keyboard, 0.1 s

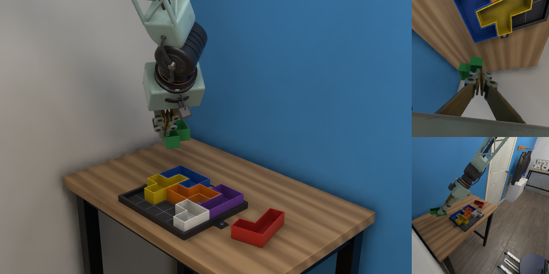R -107 482 1256, -17 75 64, -96 2 -28, 0. Camera 607, 0 37 93, 100 0 0

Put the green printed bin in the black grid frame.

> d2 r1 s24 q2 x1
